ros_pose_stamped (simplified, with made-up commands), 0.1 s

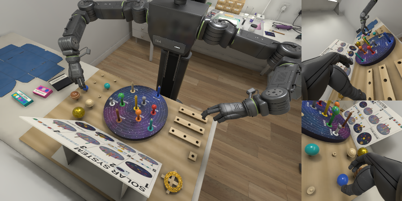R 502 -322 911, 0 0 -100, 73 68 0, 41, tips 13 12 105, 20 66 105, 6 66 105, -9 34 55, -18 33 50. L 456 336 1011, 14 -29 -95, -42 85 -33, 74, tips 13 4 104, 20 -82 105, 5 -83 105, -9 -34 56, -18 -33 49. Base. Camera 847 221 1488, -57 -23 -79, -45 89 6
right_pose: {position: {x: 0.5021, y: -0.3216, z: 0.9107}, orientation: {x: -0.401, y: -0.916, z: -0.001, w: 0.002}}
right_gripper: {position: 0.0414}
right_thumb: {thumb_x: 0.0127, thumb_y: 0.0121, thumb_z: 0.1048}
right_index: {index_x: 0.0200, index_y: 0.0658, index_z: 0.1054}
right_middle: {middle_x: 0.0059, middle_y: 0.0664, middle_z: 0.1054}
right_ring: {ring_x: -0.0085, ring_y: 0.0336, ring_z: 0.0551}
right_little: {little_x: -0.0179, little_y: 0.0326, little_z: 0.0499}
left_pose: {position: {x: 0.4560, y: 0.3360, z: 1.0107}, orientation: {x: -0.226, y: 0.960, z: -0.161, w: 0.037}}
left_gripper: {position: 0.0738}
left_thumb: {thumb_x: 0.0129, thumb_y: 0.0039, thumb_z: 0.1042}
left_index: {index_x: 0.0200, index_y: -0.0823, index_z: 0.1055}
left_middle: {middle_x: 0.0052, middle_y: -0.0826, middle_z: 0.1053}
left_ring: {ring_x: -0.0086, ring_y: -0.0340, ring_z: 0.0555}
left_little: {little_x: -0.0182, little_y: -0.0333, little_z: 0.0495}
base: {forward: 0.0000, left: 0.0000, turn_left: 0.000}

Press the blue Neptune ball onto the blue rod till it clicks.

right_pose: {position: {x: 0.5020, y: -0.3193, z: 0.8934}, orientation: {x: -0.401, y: -0.916, z: -0.001, w: 0.002}}
right_gripper: {position: 0.0419}
right_thumb: {thumb_x: 0.0129, thumb_y: 0.0115, thumb_z: 0.1047}
right_index: {index_x: 0.0204, index_y: 0.0655, index_z: 0.1053}
right_ring: {ring_x: -0.0086, ring_y: 0.0337, ring_z: 0.0551}
right_little: {little_x: -0.0177, little_y: 0.0326, little_z: 0.0501}
left_pose: {position: {x: 0.4559, y: 0.3358, z: 1.0108}, orientation: {x: -0.226, y: 0.960, z: -0.161, w: 0.037}}
left_gripper: {position: 0.0740}
left_thumb: {thumb_x: 0.0129, thumb_y: 0.0040, thumb_z: 0.1042}
left_index: {index_x: 0.0205, index_y: -0.0825, index_z: 0.1056}
left_middle: {middle_x: 0.0051, middle_y: -0.0835, middle_z: 0.1052}
left_ring: {ring_x: -0.0087, ring_y: -0.0341, ring_z: 0.0547}
left_little: {little_x: -0.0180, little_y: -0.0333, little_z: 0.0495}
base: {forward: 0.0002, left: 0.0000, turn_left: 0.000}
